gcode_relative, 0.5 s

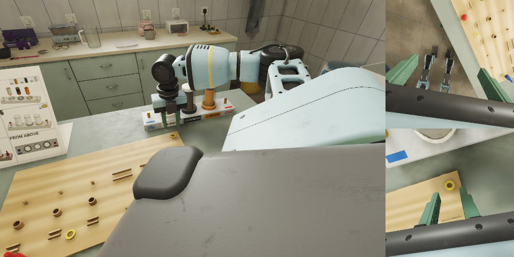R 388 -565 68, -1 0 -100, -80 -59 1, 35. L 431 -34 317, 0 0 -100, 0 -100 0, 110. Base. Head -70 40. Camera 130 -80 501, 26 -72 -64, -94 -34 0

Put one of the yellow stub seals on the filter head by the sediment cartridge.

T1 G91 G1 X-1.4 Y1.7 Z-31.5
